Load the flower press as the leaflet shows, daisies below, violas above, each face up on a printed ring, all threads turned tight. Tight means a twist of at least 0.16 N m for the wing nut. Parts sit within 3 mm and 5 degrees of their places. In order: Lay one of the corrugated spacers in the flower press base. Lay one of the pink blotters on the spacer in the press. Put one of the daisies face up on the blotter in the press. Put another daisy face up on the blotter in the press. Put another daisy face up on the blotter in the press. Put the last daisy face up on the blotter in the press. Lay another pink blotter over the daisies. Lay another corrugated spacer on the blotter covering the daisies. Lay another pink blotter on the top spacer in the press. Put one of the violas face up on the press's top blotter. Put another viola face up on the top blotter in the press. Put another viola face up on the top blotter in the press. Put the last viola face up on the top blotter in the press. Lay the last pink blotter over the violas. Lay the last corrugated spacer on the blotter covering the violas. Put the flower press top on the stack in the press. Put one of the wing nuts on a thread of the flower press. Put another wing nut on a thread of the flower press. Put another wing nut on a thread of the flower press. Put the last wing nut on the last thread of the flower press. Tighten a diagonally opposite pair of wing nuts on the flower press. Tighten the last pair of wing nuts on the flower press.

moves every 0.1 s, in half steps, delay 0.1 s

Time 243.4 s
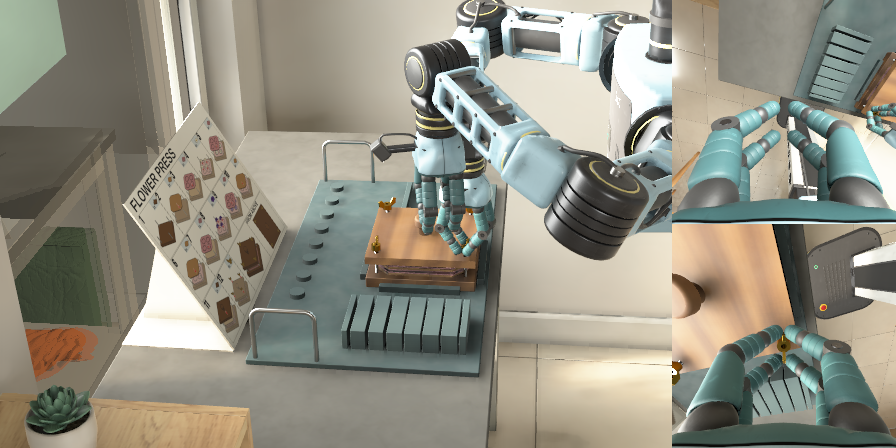C528 R545735666500600500591500459001t519491631i519509632m481509631r481491631e561665740 L527685595500600499488501599008t519512631i519488631m481488631r481512631e565650532

R493442548500398500500t500498500i500502500m500502500r500498500 L527562602501410502500e450486550
R484452595500372500500i500502500 L527562602501408502500e450486556
R475470639500356500500 L529560604501408502500e447488563
R470482669500348500500t500499500r500499500 L529560604503408500500e447490573
R469488681500346500500 L529560604503408500500
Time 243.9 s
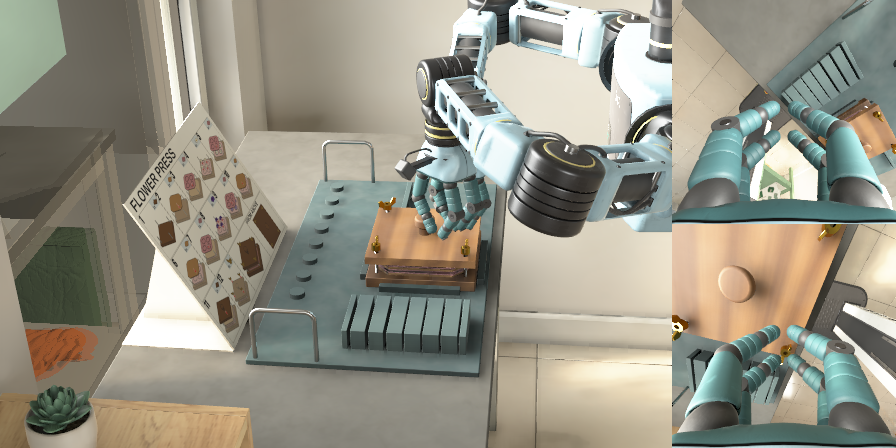C528 R542727678500600500598500521006t519489631i519511631m481511631r481489631e569661749 L531697614500600499434501575008t519512631i519488631m481488631r481512631e555647542

R468490683501344502500 L527558602503408500500
R466492664503344500500 L527558602503410500500
R462494635503342500500e563500533 L527556605503410500500
R455496592503342500500 L527556605503410500500
R446498554501342502500 L527554605503410500500
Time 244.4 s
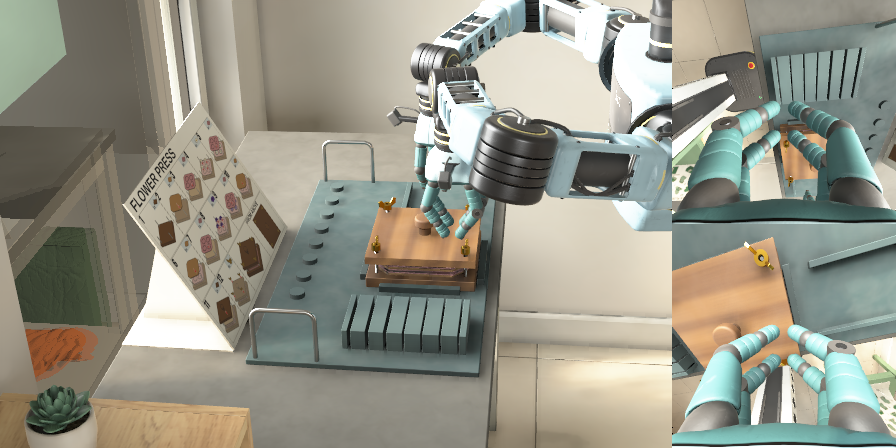C528 R536725710500600499531501595007t519488631i519512632m481512631r481488631e590662764 L537709634500600499403500523008t519512631i519488631m481488631r481512631e545646558

R441500518501342502500 L526554603501410502500
R437500493501342502500 L526552603501412502500
R437502480501342502500e443496468 L527552602503412500500
R438502474500342503500e443494465 L527550598503416500500
R439504473500348503500 L522546581503426500500
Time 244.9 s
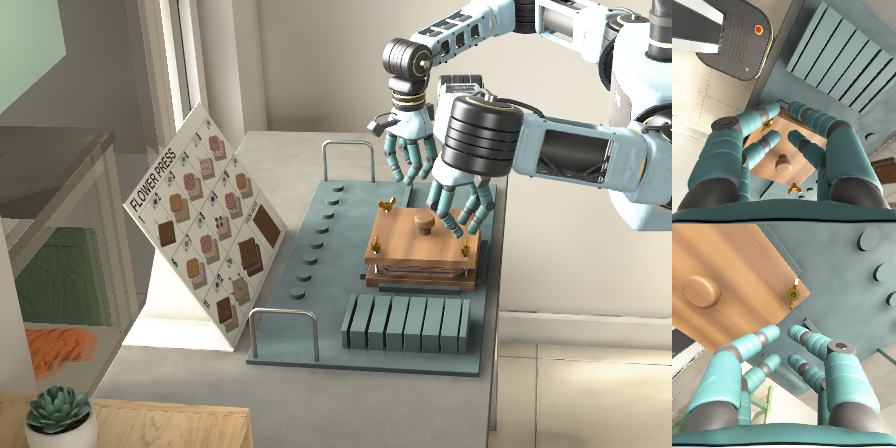C528 R524725716501600500432501573008t519488631i519512632m481512631r481488631e585662762 L541719654500600499407500464008t519512631i519488631m481488631r481512631e540647580

R445510474500356503500 L517544562503438500500
R460520480500384503500 L511540537503452500500
R478530487500414503500 L506538518503464500500
R492526493501448502500 L504526505501478502500
hold
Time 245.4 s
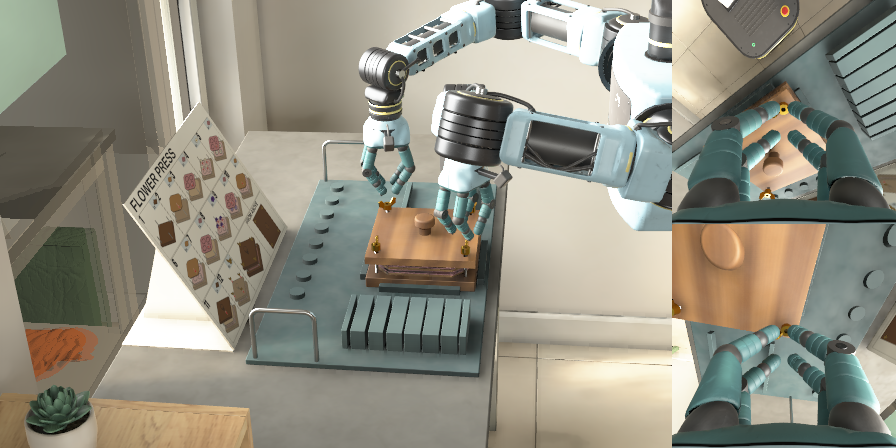C528 R514728712500600500400500493008t519488631i519512632m481512631r481488631e576663756 L544728666501600499429500430008t519512631i519488631m481488631r481512631e539651593

hold
hold
L502500499
hold
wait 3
R502498496
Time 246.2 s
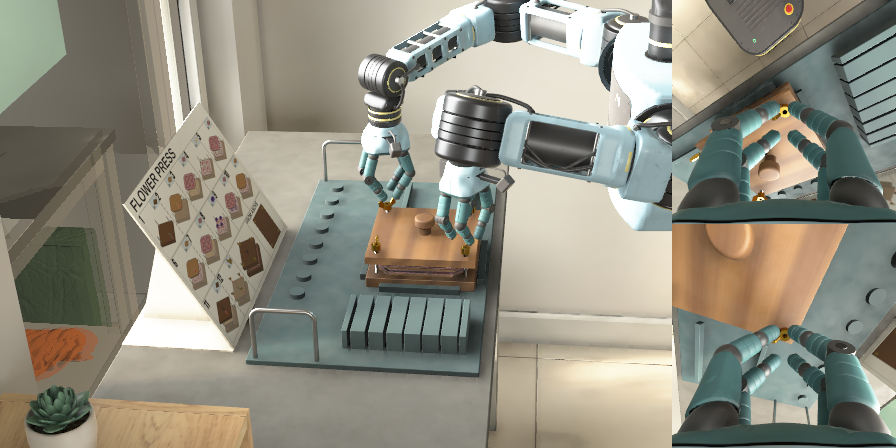C528 R514730712500600500402500482008t519488631i519512632m481512631r481488631e576663755 L544730667500600500433500426008t519512631i519488631m481488631r481512631e539652594

hold
hold
R502506496 L500506497500492500500
R502514496 L501514494500484500500
R502526496 L501526494500484500500
R502530496500506500500 L502532496500494500500
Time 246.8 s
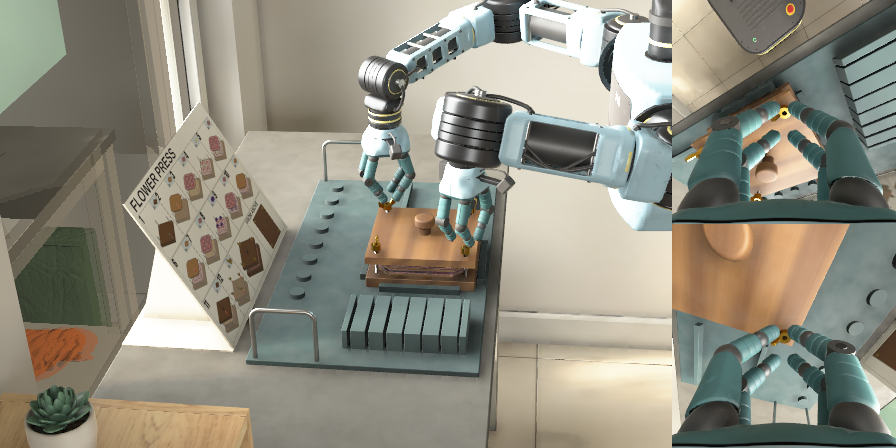C528 R514731711500600500402500482008t519488631i519512632m481512631r481488631e575664755 L544731667500600499436500423008t519512631i519488631m481488631r481512631e539652594

R502524496500536500500 L500526497501532502500
R500514497500574500500 L502514499501572502500
R502504499500614500500e497500500 L502506499501614502500
R502500499500640500500 L503500498500640500500
R502498499500656500500 L502500499500656500500t500501500
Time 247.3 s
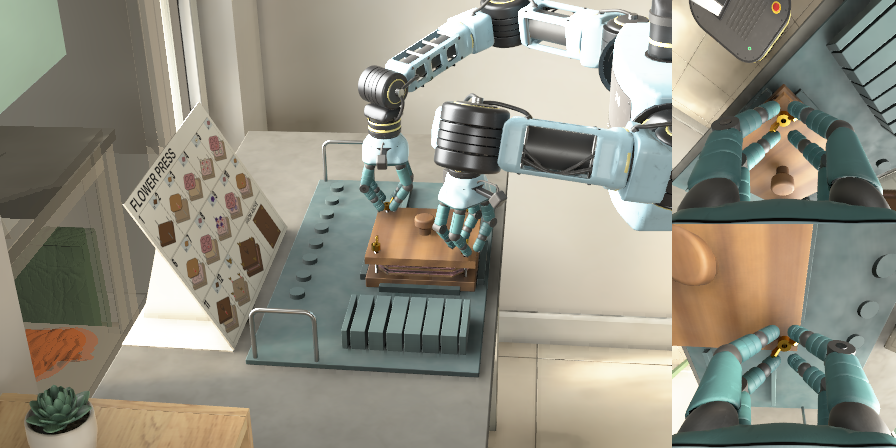C528 R514735711500600500402500521007t519488631i519512631m481512631r481488631e575665755 L544735666500600500413500451007t519511631i519488631m481488631r481512631e539655594

R502500499500664500500 L500500497500664500500
R502498499501666502500i500501499r500499500e498498501 L502500499500666500500
R503498498501668502500 L502500499500668500500
R503498498501668502500 L502500499500668500500
R503498498500668500500i500501500 L500500497500668500500t499501501
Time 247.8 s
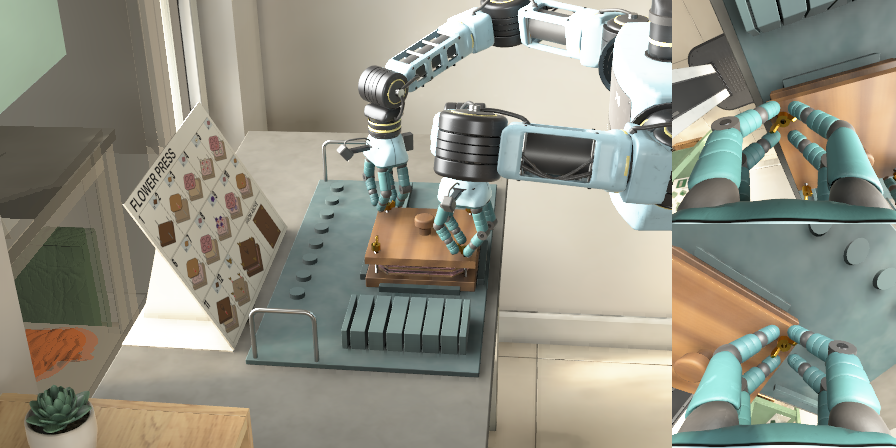C528 R514735711500600500474500597008t519488631i519512631m481512631r481488631e575665755 L544735667500600500417500555008t519512631i519488631m481488631r481512631e538657594

R502498499500666500500e498498497 L500500497501666502500e499504496
R502498499500666500500 L500500497501666502500m500500501
R502498499500666500500 L500500497501666502500t500501500
R503498498500668500500i500501501 L500500497500668500500
R503500498500668500500 L500500497500668500500t500500499
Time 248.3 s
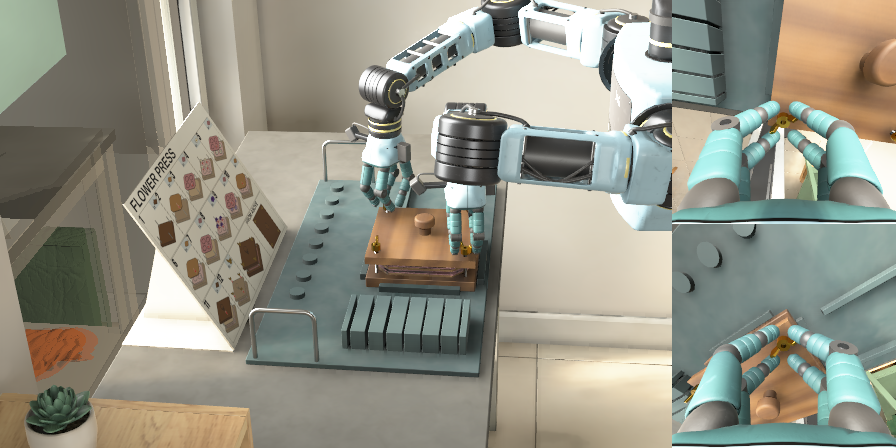C528 R514735711500600500576500565008t519488631i519512630m481512631r481487631e575665755 L544735667500600500513500599009t518513632i519488631m481488631r481512631e538658593

R502500499500660500500r500501500e496498498 L500500497500660500500m500499500
R502500499500618500500 L502500499500618500500t500499500
hold
hold
R502498499500510500500
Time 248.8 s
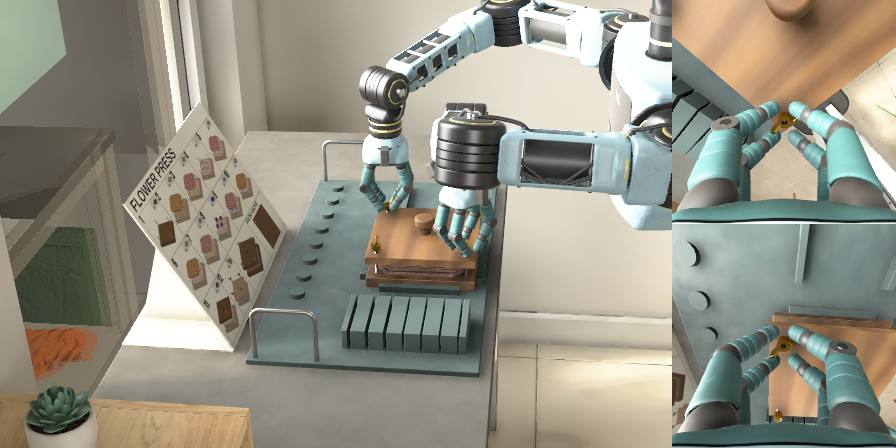C528 R514735711500600500599500488008t519488631i519512631m481512631r481488631e575665755 L544735666500600500582500557008t518512631i519488631m481489631r481512631e538660593

hold
Lt501499500m500498500
hold
R502496499500492500500 L500496497500492500500
R502486499500452500500r500501500 L500484497500452500500
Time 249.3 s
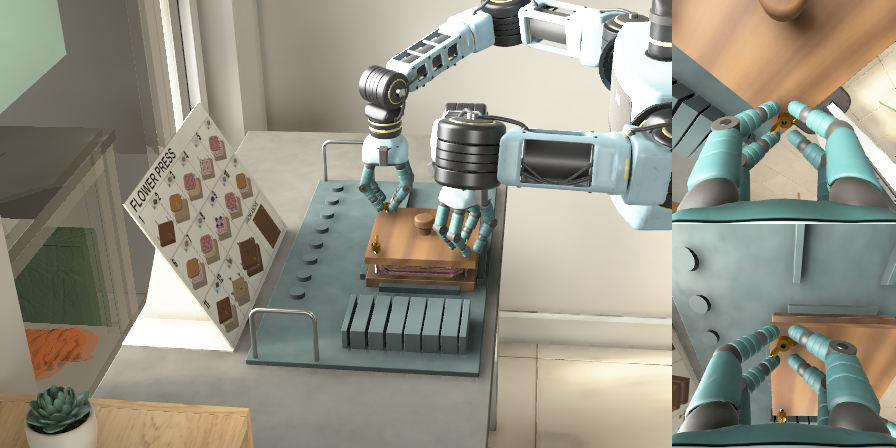C528 R514735711500600500599500485008t519488631i519512631m481512631r481488631e575665755 L544736666500600500583500555007t519512631i519488631m481488631r481512631e538660593

R500474497500404500500 L500472497500406500500t500501500
R502468496500366500500 L500468497500368500500
R502470496500348500500 L503470498500350500500m500501500
R503478498501342502500 L502480496500342500500e503480500
R502488499501340502500r500499500e499494498 L503490498500340500500e503482500
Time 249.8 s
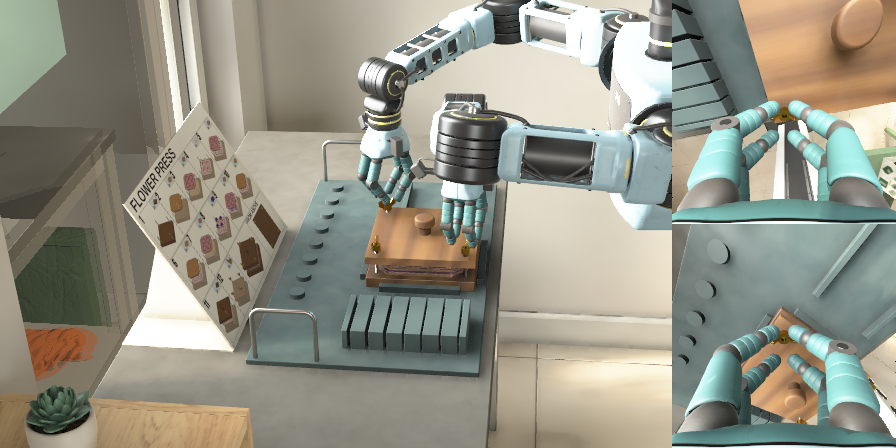C528 R514731711500600500585500552008t519488631i519513631m481512631r481489631e575664755 L544731666500600500529500596008t519512631i519488631m481487631r481512631e538657592

R502494499501338502500i500499500e499494498 L502496499500338500500e504482505
R502498499500338500500 L502498499500338500500
R502498499500338500500 L502498499500338500500
R502498499500340500500 L500498497500338500500
R503498498500340500500 L502500499500340500500
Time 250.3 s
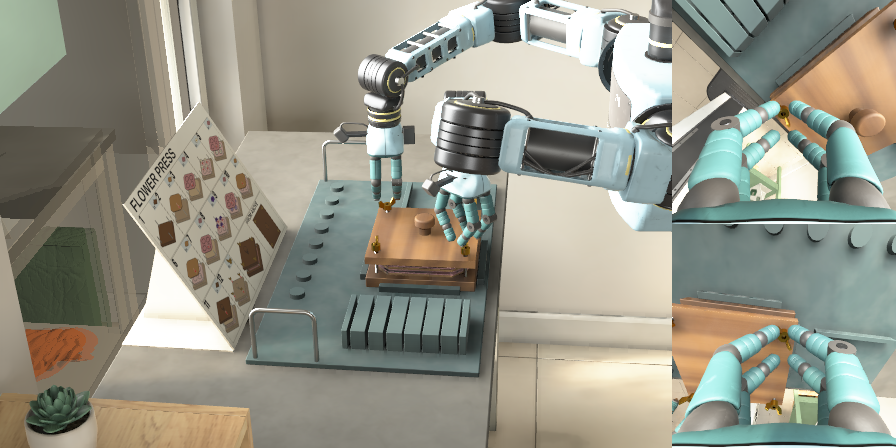C528 R514730711500600500494500600008t519488631i519512631m481512631r481488631e575663755 L544730666500600500429500571008t519512631i519488631m481488631r481512631e539654593

R503498498500338500500e499496498 L502500499500340500500
R502498499500338500500 L502498499500338500500
R500498497501338502500 L502498496500338500500
R500500497500340500500 L502498496500338500500
R502502496500346500500 L500502497500346500500e506480508
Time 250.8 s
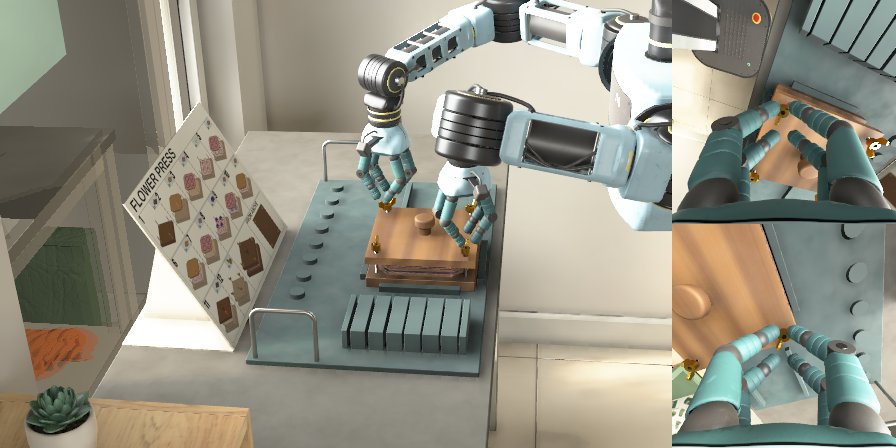C528 R514730711500600500409500541007t519488631i519512631m481512631r481488631e575663755 L544730666500600500405500470008t519512631i519488631m481488631r481512631e539651594

R502520499500386500500 L502520499500388500500
R502536499500440500500 L502536499502440499500
R502534499500508500500 L502536499500508500500
R503522498500566500500 L500522497500564500500
R503508498500612500500e496500498 L502510496500612500500
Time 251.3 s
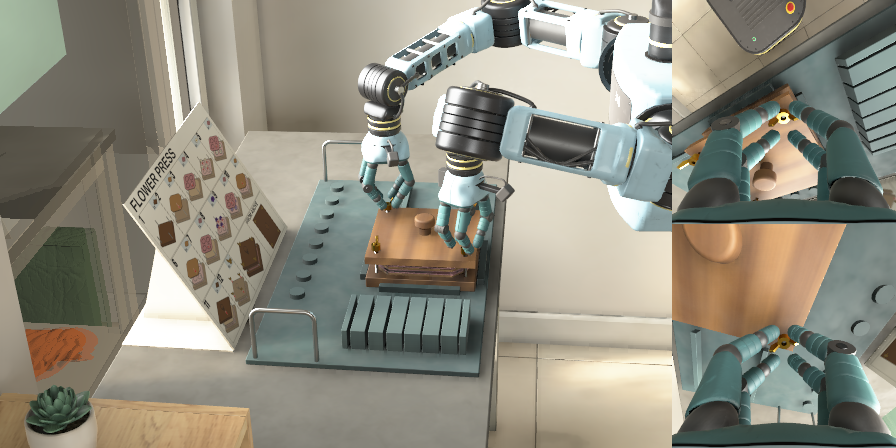C528 R514735711500600500400500491007t519488631i519512631m481512631r481488631e575666755 L544735666500600500432500427008t519512631i519488631m481488631r481512631e540650595

R503500498501642502500 L503502498500642500500
R502498499500656500500 L503500498500658500500t499500500
R502498499500664500500i500501500 L502500499500664500500
R502500499500666500500 L502500499500666500500
R502500499500668500500 L502500499501666502500
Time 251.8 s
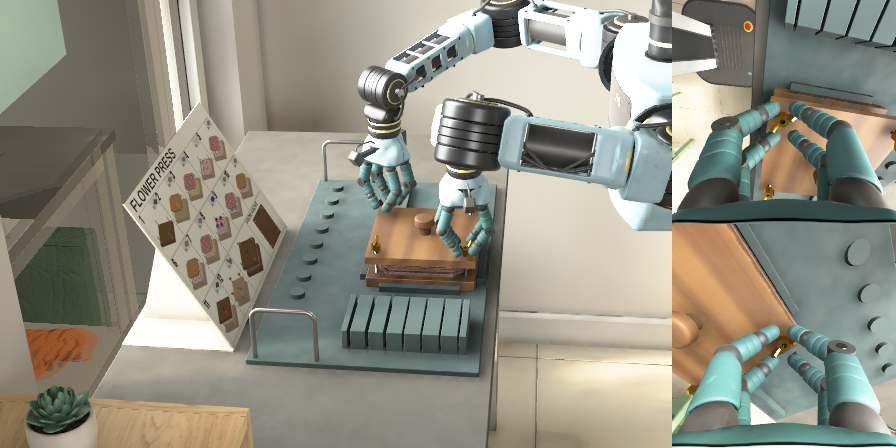C528 R514735711500600500435500576007t519488631i519511631m481512631r481488631e575666755 L544735666500600500401500513008t519512631i519488631m481488631r481512631e539654595

R503498498500668500500e496498498 L502500496501666502500
R503498498500668500500i500501500 L502498496500668500500
R503498498500666500500r500501500 L502500496500668500500t500499499
R502498499502666499500 L500500497500668500500
R502498499502666499500 L500500497500668500500e499508498
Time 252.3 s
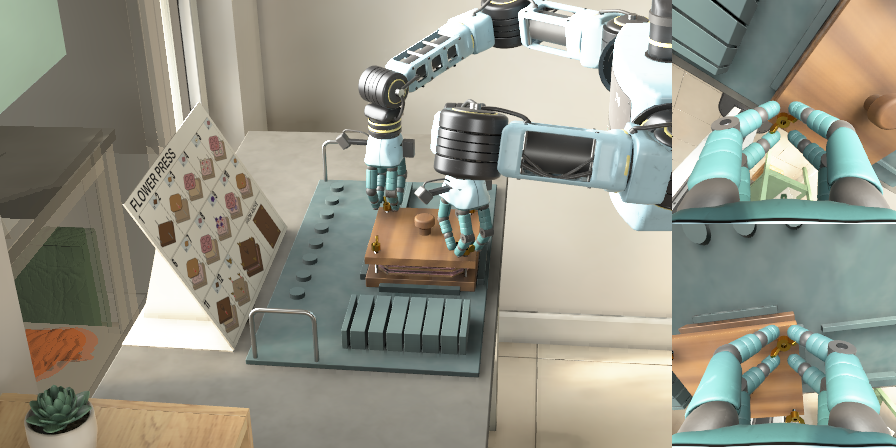C528 R514736711500600499540501592007t519488631i519511631m481512631r481488631e575666755 L544736666500600500469500595008t518512631i519488631m481488631r481512631e538657594

R502500499502668499500i500502500 L500498497501666502500
R502500496500668500500e496496498 L500498497501666502500t500501501
R503500498500660500500 L500500497500658500500m500498501
R502498499500618500500 L500500497500618500500
R502498499
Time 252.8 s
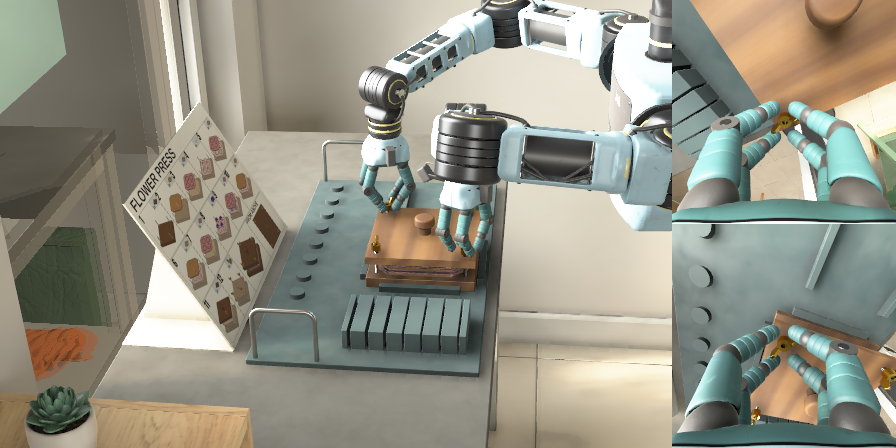C528 R514736711500600499600500505008t519488631i519512631m481512631r481488631e575666755 L544736666500600500571501571008t518512631i519488631m481489631r481512631e538658593

L502500499502530499500
hold
Ri500501501
Lm500498500
Lt500499499
R503496498500494500500 L502496499500492500500
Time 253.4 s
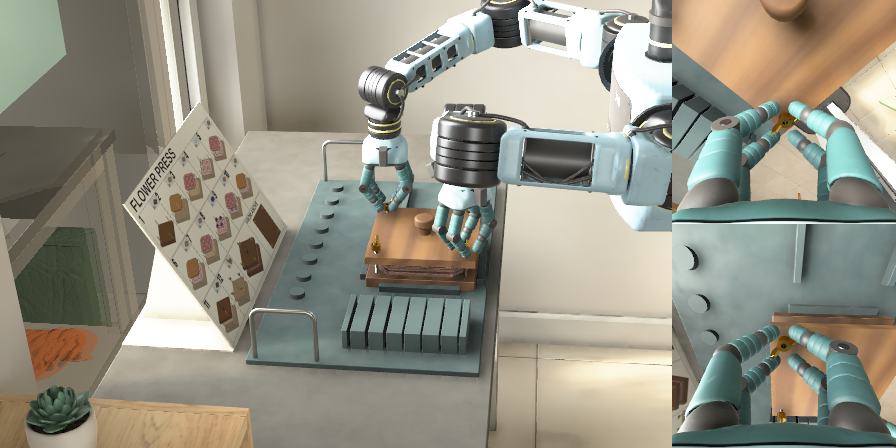C528 R514736711500600500599500486009t519488631i519513631m481512631r481488631e575666755 L544736666500600500584500555008t518512631i519488631m481488631r481512631e538659593

R503486498501452502500 L502484499500452500500
R503472498501406502500i500499500 L502472499500404500500t501500500
R502466499501366502500i500499500 L502468496500366500500
R500470497500348500500 L503470498500348500500t500501501m500501500e504472502
R500480497500342500500 L502480496500342500500
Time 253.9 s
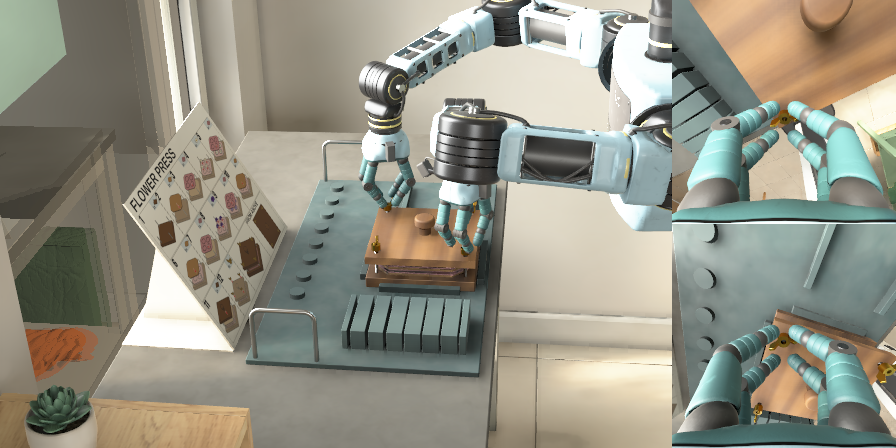C528 R514733711499600500597501523008t519488631i519513631m481512631r481488631e575665755 L544733666500600500557500582007t519512631i519488631m481486631r481512631e538657592

R500490497500340500500 L502488499500340500500
R502496499500340500500e499498498 L502496499500340500500m500501500
R503498498500338500500 L502498499500338500500
R503498498501338502500 L502500499500338500500
R503498498501338502500 L500498497500338500500
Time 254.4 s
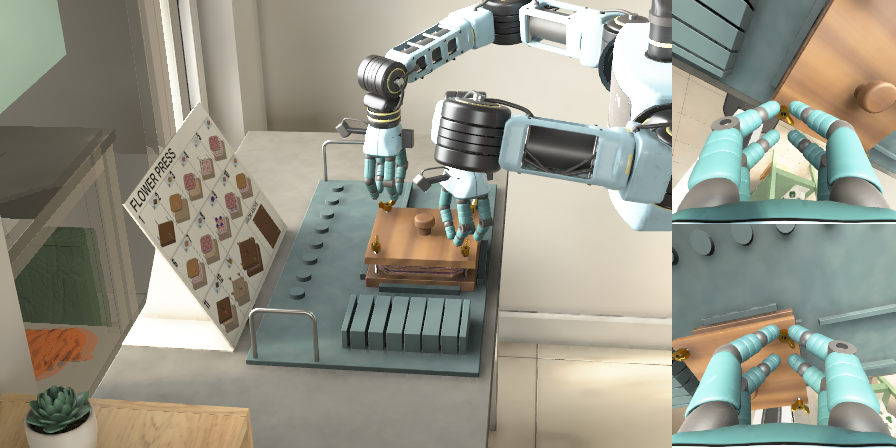C528 R514730711500600500526500596008t519488631i519512631m481512631r481488631e575664755 L544730666500600500456500590008t519512631i519488631m481488631r481512631e539653593

R502498499501340502500e499498498 L502498499499338498500
R502498499500340500500 L502498499499338498500
R502498499500338500500 L502500499500340500500e506478508
R502498499500338500500 L502500496500340500500
R502498499500338500500 L503500498500340500500
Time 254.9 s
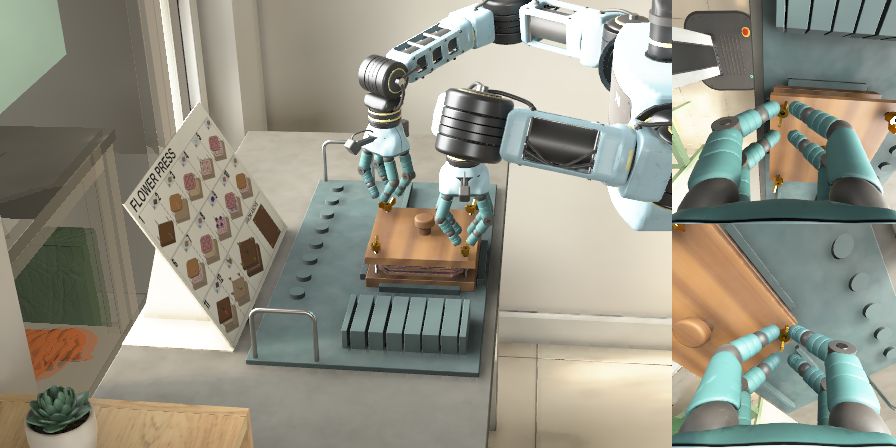C528 R514730711500600500427500568008t519488631i519512631m481512631r481488631e575664755 L544730666500600500400500502008t519512631i519488631m481488631r481512631e540650594

R503502498500346500500 L502502496500346500500
R503520498500388500500 L502518499500386500500
R503536498500440500500 L500534497500440500500
R500534497500508500500e494510495 L502534499500508500500
R500522497500564500500e495500496 L502522499502564499500
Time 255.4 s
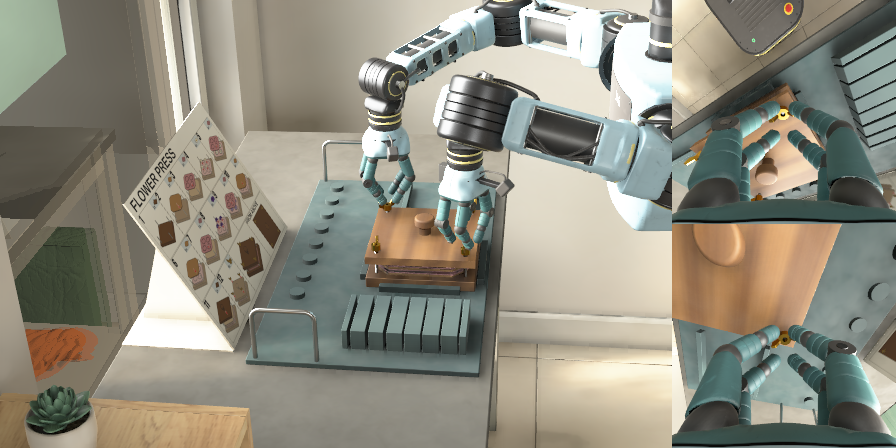C528 R514733711500600500401500486008t519488631i519512631m481512631r481488631e575666755 L544733666500600499435499424008t519512631i519488631m481488631r481512631e541647596

R502508499500612500500 L503510498502612499500
R503500498500642500500 L502504496500640500500
R503498498500658500500 L502500496501658502500
R502500499500664500500r500499500 L502500499501664502500
R502500499500666500500i500500499 L502500499501666502500
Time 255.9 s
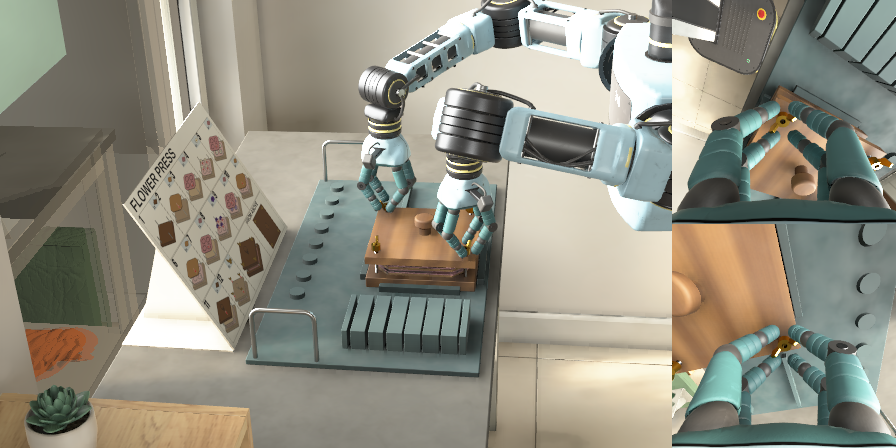C528 R514736711500600499414500550008t519488631i519512632m481512631r481489631e575666755 L544736666500600500402500480008t519512631i519488631m481488631r481512631e539651596

R502498499500666500500 L502500499500666500500e498512497
R503498498500666500500r500499500e495498496 L502500496500668500500t500500499
R503498498502668499500 L500500497500668500500
R502498496502668499500r500499500 L500500497501668502500
R502498496500668500500 L500500497501668502500
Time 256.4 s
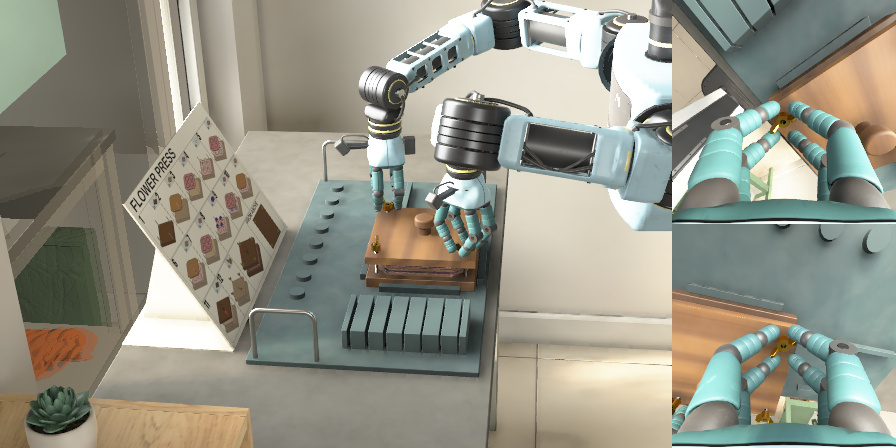C528 R514736711500600499507501600008t519488631i519512631m481512631r481488631e575666755 L544736666500600500439501580008t519512631i519488631m481488631r481512631e539654595

R500498497500668500500 L502500496501668502500t500500501
R502498499500668500500i500500501 L500500497500666500500
R502498499500666500500e496498498 L500500497500666500500m500499500
R503500498500658500500 L500500497500658500500
R500500497500618500500 L500500497500618500500
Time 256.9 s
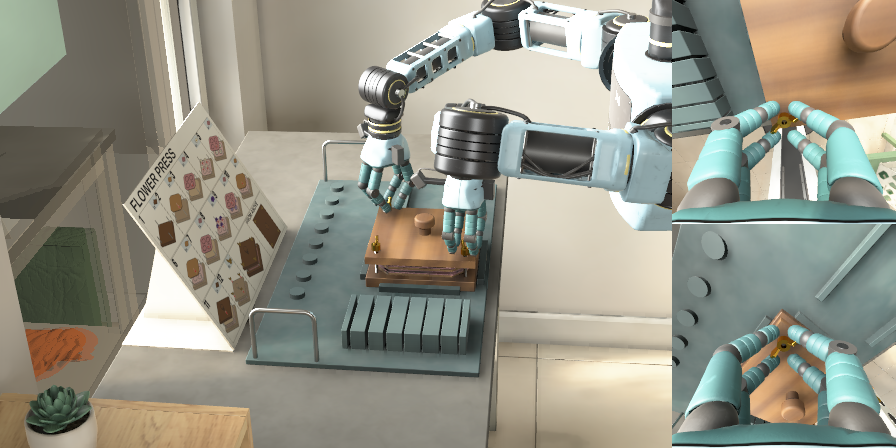C528 R514736711500600499593500536008t519488631i519512631m481512631r481487631e575667755 L544736666500600500545500589008t519512631i519488631m481489631r481512631e538657594

Ri500501500 Le500498500
R502498499 Lm500498501
hold
Lt500500499
Rr500501501
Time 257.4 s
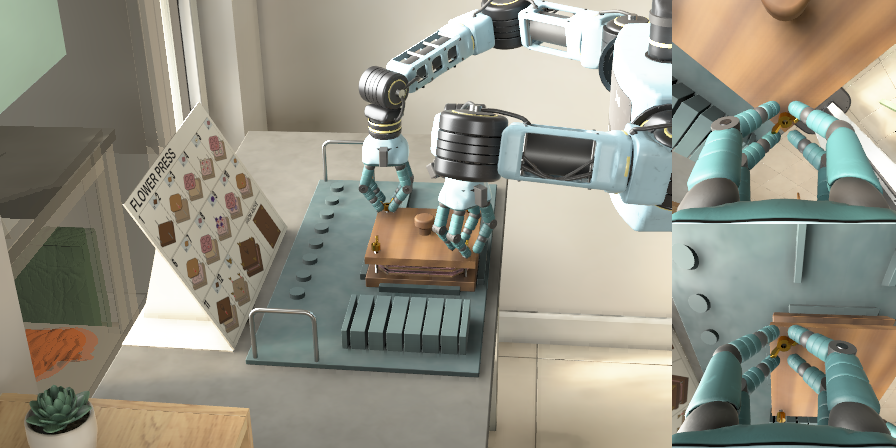C528 R514736711500600499599500486008t519488631i519512631m481512631r481487631e575666755 L544736666500600499583500555008t519512631i519488631m481488631r481512631e538657594

R502496499502492499500 L502496499500494500500m500498500
R502486499500452500500 L502484499501452502500
R500474497500406500500 L502472499501406502500
R503468498500368500500r500501499 L502468499503368500500
R503468498501348502500r500500499 L503470498502348499500m500501500
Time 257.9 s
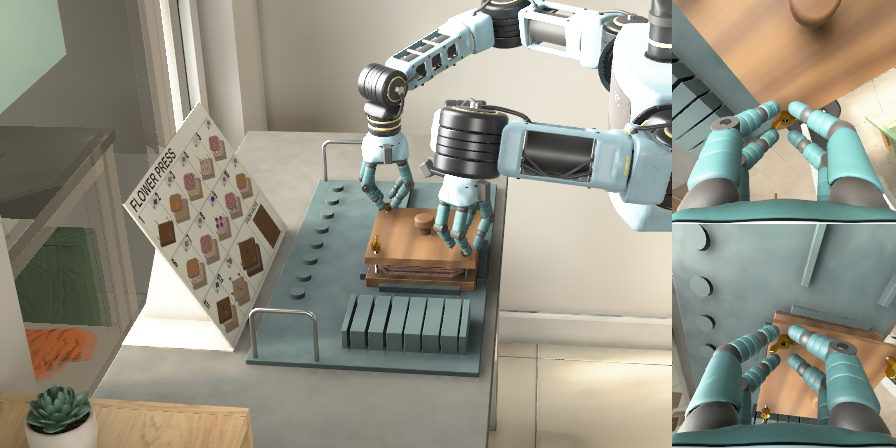C528 R514734711500600499599500514008t519488631i519512631m481512631r481488632e575666755 L544733666500600500565500576008t519512631i519488631m481486631r481512631e538656594

R503478498501342502500 L500480497502342499500t500500501
R500488497501340502500 L502488496499340498500
R500494497500340500500e498496497 L502496499499340498500m500501500e505480506
R502498499500338500500 L502498499500338500500
R502498499500338500500 L502498499500338500500
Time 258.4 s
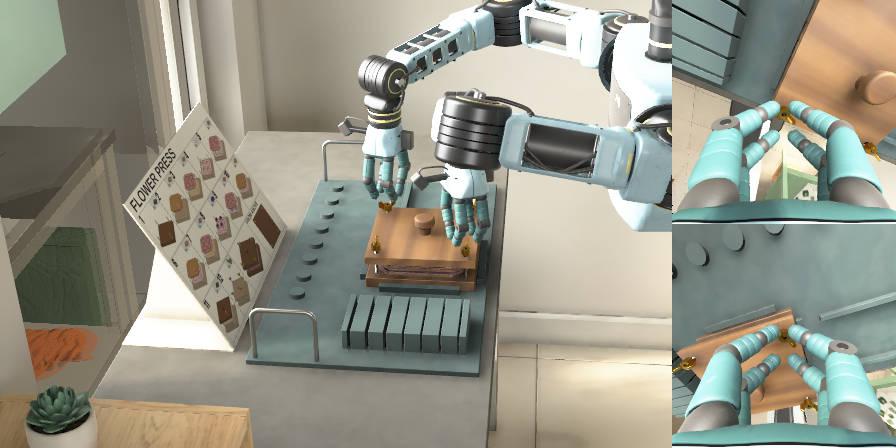C528 R514731711500600500537500593008t519488631i519512631m481512631r481488631e576665755 L544730666500600500466500594008t519512631i519488631m481488631r481512631e539652593

R503498498500338500500 L503498498500338500500
R503498498500338500500 L503498498500338500500
R502498499500338500500e498496497 L502500499500338500500
R502500499500338500500 L500500497500338500500
R502498499500340500500 L502500499500340500500
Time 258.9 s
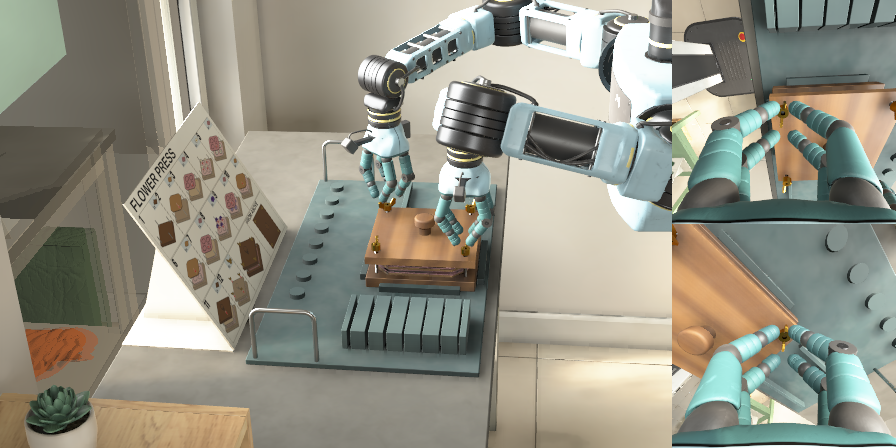C528 R514730711500600500434500576008t519488631i519512631m481512631r481488631e575665755 L544730666500600500401500513008t519512631i519488631m481488631r481512631e540648594

R503500498500340500500 L502498499500340500500
R502502499500346500500 L500502497500346500500
R502518499500386500500 L503518498502386499500
R500534497500440500500 L502536499502440499500
R500534497500508500500 L503536498502508499500
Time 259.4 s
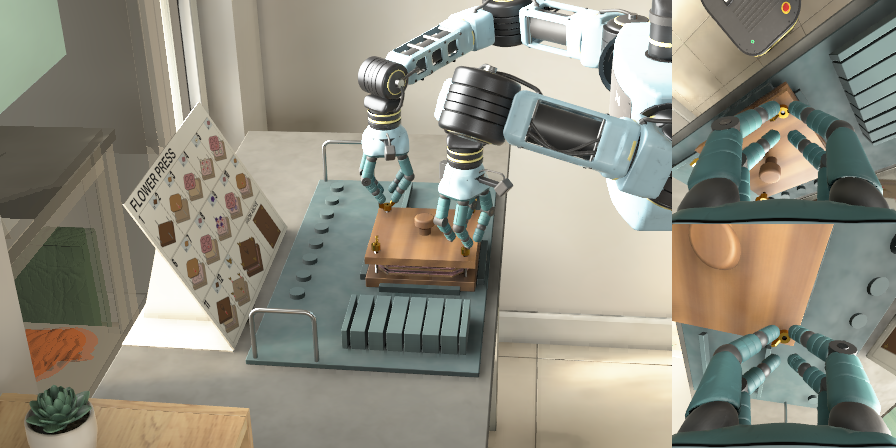C528 R514732711500600500401500489008t519488631i519512631m481512631r481488631e575665755 L544732666500600500433500426008t519512631i519488631m481488631r481512631e541644596

R500524497500566500500e495504496 L500524497500566500500
R502508499501612502500 L502508496500612500500e495518496
R503502498501640502500 L502502496500640500500e494520495
R503498498501656502500 L503498498501656502500
R503498498500664500500 L502500499501664502500
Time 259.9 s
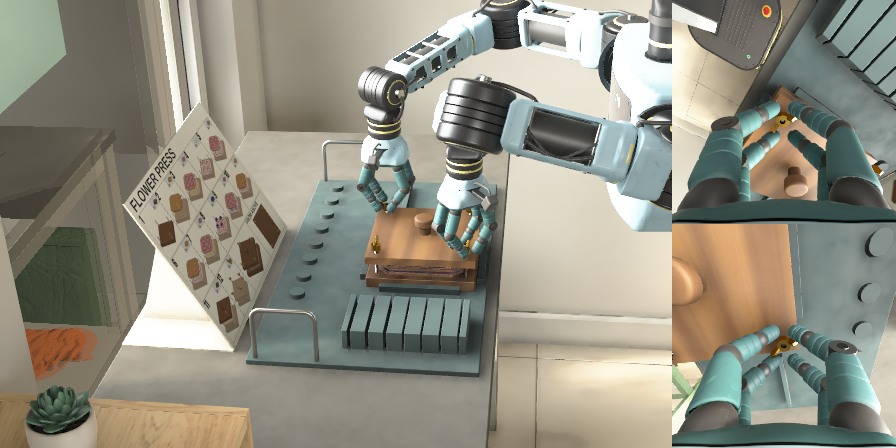C528 R514736711500600500409500540008t519488631i519512631m481512631r481488631e575666755 L544736666500600500405500469008t519512631i519488631m481488631r481512631e540648597

R503498498500666500500 L502500499501666502500t500500499
R503498498500668500500 L500500497500668500500
R503498498500668500500i500499500 L502500496500668500500
R503498498500668500500 L502500496501668502500
R502500499500668500500 L502500496501668502500
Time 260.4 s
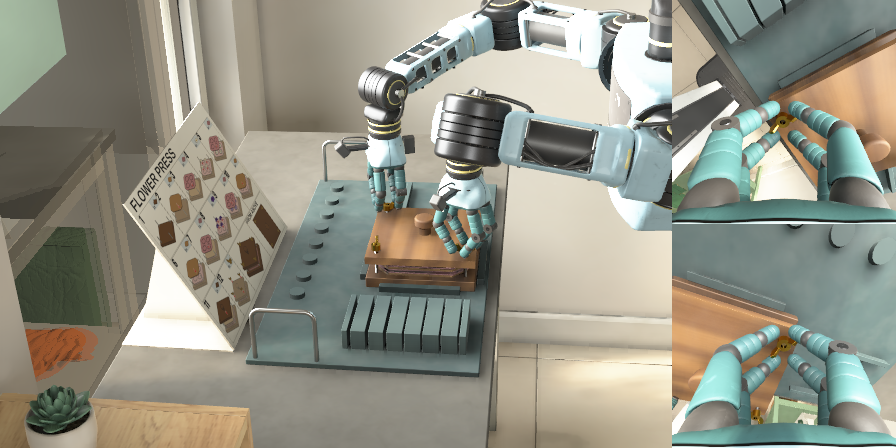C528 R514736711500600500496500600008t519488631i519512631m481512631r481488631e575667755 L544736666501600500431501572008t519512630i519488631m481488631r481512631e539652595

R500500497500666500500e499500498 L500498497501666502500t500500501e498512497
R500500497500666500500 L500500497501666502500
R502498496500666500500r500499501 L500500497500666500500
R502498496500668500500 L500500497500668500500
R500498497502660499500 L500498497500660500500
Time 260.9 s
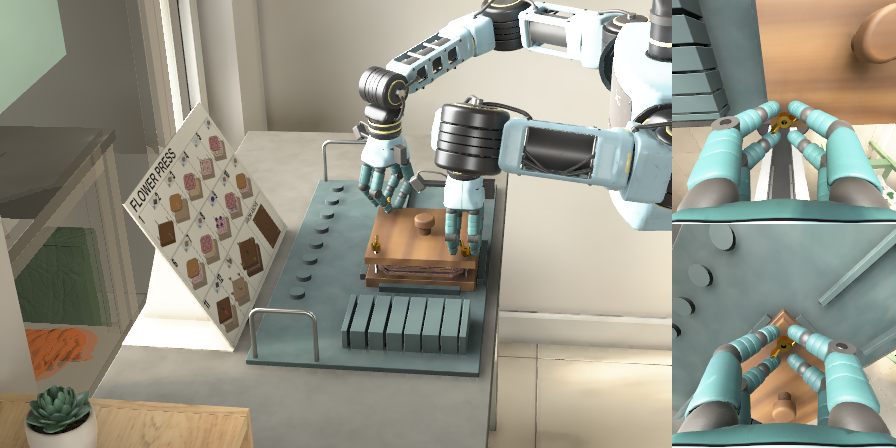C528 R514736711500600499588501547008t519488631i519512631m481512631r481488631e575667755 L544736666500600500535500594008t519512631i519488631m481489631r481512631e538655594

R502500499502618499500 L500498497501618502500
Lm500498500
R502498499500530500500i500500499 L500500497500530500500
R502498499500510500500 L502500499500510500500
hold
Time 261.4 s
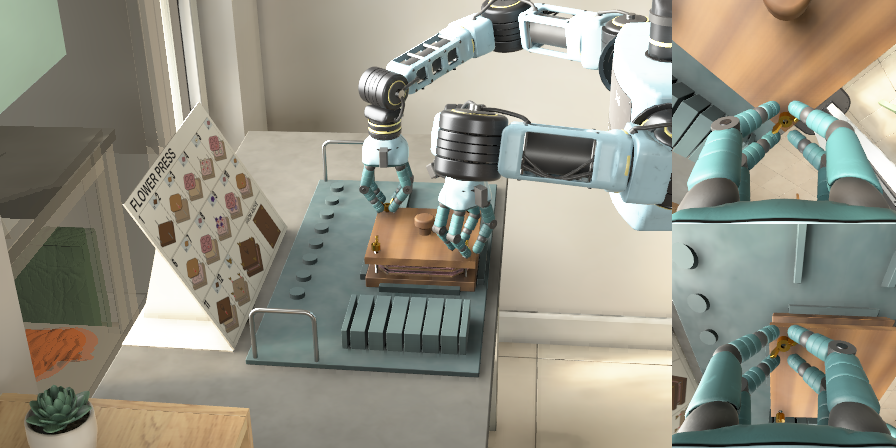C528 R514736711500600500599500486008t519488631i519512631m481512631r481488632e575668755 L544736666500600500583500555008t519512631i519488631m481488631r481512631e538657593

Rr500500499 Lt499500499m500498501
R500496497500492500500 L502496499500492500500
R500484497500452500500e496488498 L500486500500452500500
R502472499501404502500 L500472500500404500500e504476502
R503466498501366502500 L502468499500366500500
